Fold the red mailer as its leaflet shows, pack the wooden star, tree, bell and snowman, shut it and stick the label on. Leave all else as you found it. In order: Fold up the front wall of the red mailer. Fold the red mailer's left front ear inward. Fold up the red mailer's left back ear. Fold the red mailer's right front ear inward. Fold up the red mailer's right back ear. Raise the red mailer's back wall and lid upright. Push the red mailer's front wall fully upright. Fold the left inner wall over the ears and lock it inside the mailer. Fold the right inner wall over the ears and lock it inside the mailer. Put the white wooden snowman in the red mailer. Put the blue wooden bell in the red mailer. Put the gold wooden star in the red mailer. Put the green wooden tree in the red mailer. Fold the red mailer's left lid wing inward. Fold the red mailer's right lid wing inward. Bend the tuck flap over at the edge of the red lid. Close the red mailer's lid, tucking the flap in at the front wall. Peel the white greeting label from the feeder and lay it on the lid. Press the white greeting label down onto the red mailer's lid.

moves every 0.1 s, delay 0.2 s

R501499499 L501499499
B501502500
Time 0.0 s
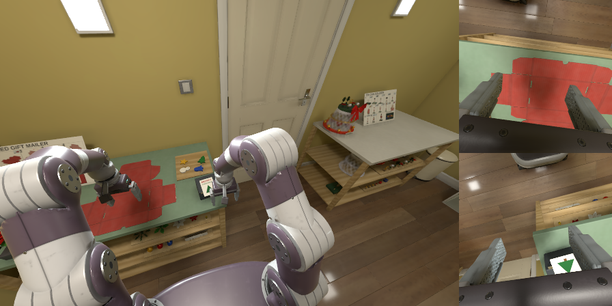C541 R491656346500600499403500476094e515547305 L391640337500600500403500477094e421547285

B504508500
B507517501
B511526501
B514534501
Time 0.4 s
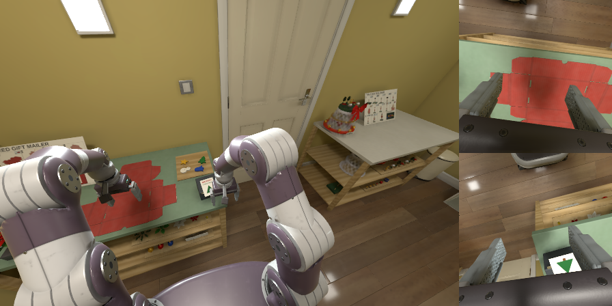C541 R491656346500600499403500476094e514547305 L391639337500600500403500477094e420547285

B517541501
B520548502
B523553502
B525558502
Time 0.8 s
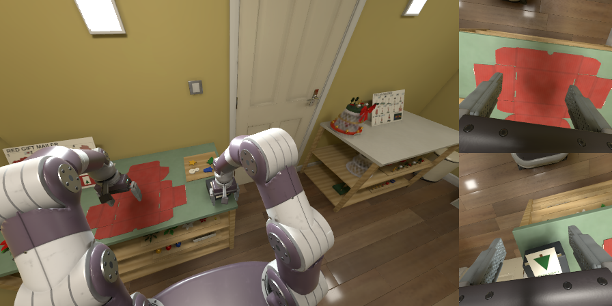C541 R491656346500600499403500476094e517547304 L391640337500600500403500477094e423548284

B526562502
B527564502
B527565502
B528566502
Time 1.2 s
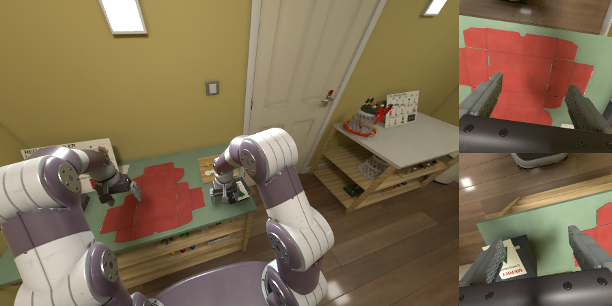C541 R491656346500600499403500476094e518547304 L391640337500600500403500477094e424547284

B527565502
B526562502
B525559502
B523555502
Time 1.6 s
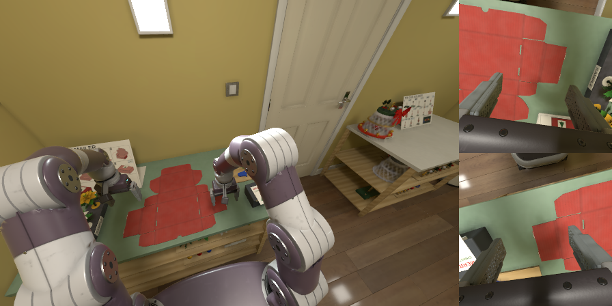C541 R492656346501600499403500476094e519547304 L391640337501600500403500477094e425547284

B521549502
B518542502
B515535502
B512528501
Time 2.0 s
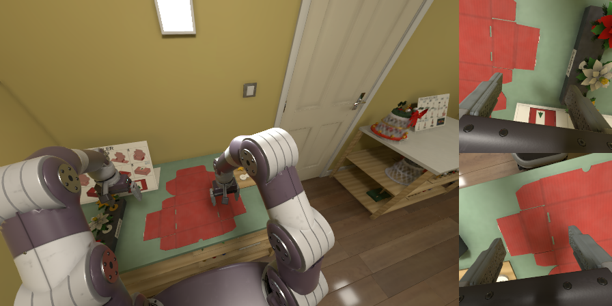C541 R492656346501600499403501476094e518547304 L392640337501600500403501477094e424547284

B508520500
B505511500
hold
hold
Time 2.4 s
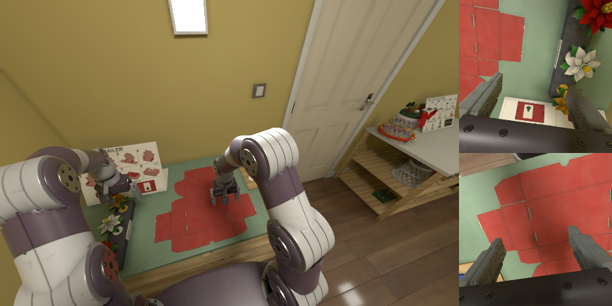C541 R492656345501600499403500476094e517547304 L392640336501600500403501477094e423547284

hold
hold
hold
R488505506501500500486 L511504497500506500466
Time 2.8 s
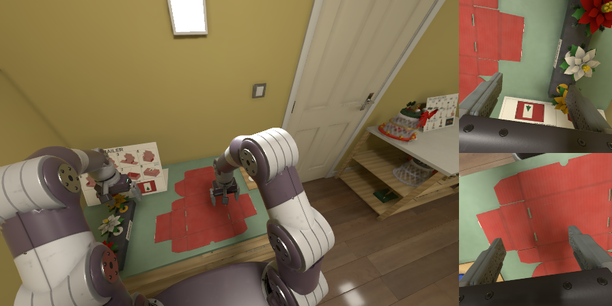C541 R491656346500600499403500477094e514547305 L391640337500600500403500477094e420547285

R475511513501499500500 L523508494501513501500
R466516517501499500500 L530511492501517501500
R461519519502498501500 L532512491501519501500
R459520520 L533512490500519501500
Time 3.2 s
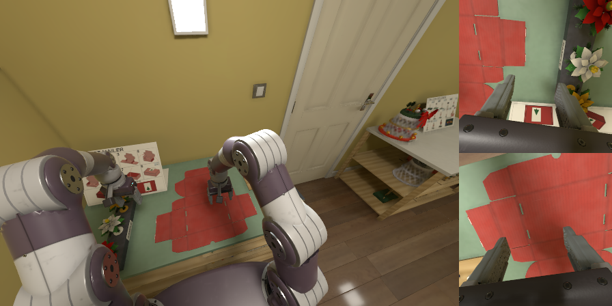C541 R484659349501600500403501476080e511550308 L397642335500600500401500489060e423546284

R459519521502499501500 L533512491500519501500
R463517519502499501500 L533513491501520501500
R469514515502498501500 L534513491501520500500
R482508509502499501500 L534512490501519500500
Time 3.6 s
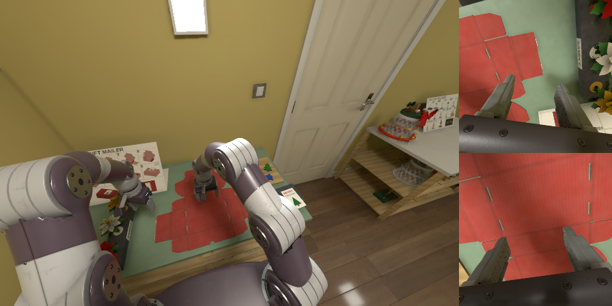C541 R467667358501600502403501474080e500561315 L411648331498600501402498518060e429544282

L534512491501519501500
L534512491501520501500
L534513491500520500500
L534513491500519500500
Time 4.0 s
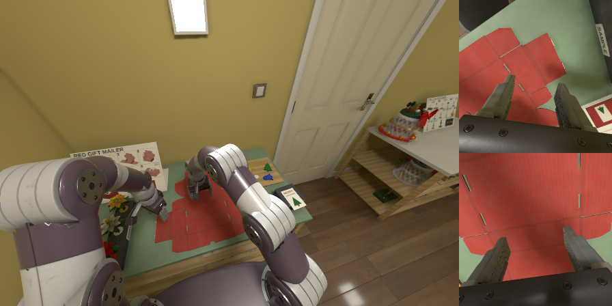C541 R461670361500600503404501473080e495568318 L425654328497600504411495545060e435544281

L534513491501519501500
L534513491501519501500
L534513491501519500500
L534513491501520500500
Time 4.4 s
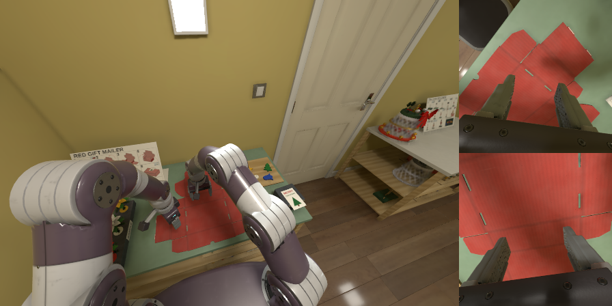C541 R461670361500600504404501473080e495568318 L439660324496600505428494569060e441544282

L534513491500520500500
L534513491500519500500
L533513491501519501500
L531512492501518501500
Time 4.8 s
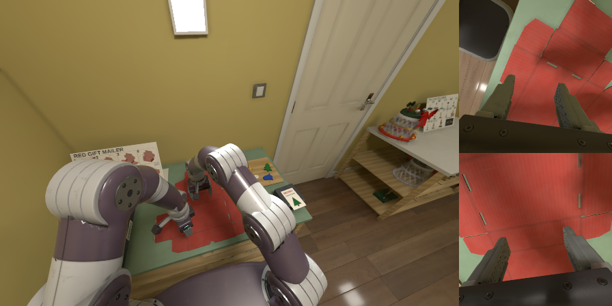C541 R461670361500600504404501473080e495568318 L453666320497600507450493586060e448546284

L527510493501515500500
L516505496500509499500
L506501498
L501500499
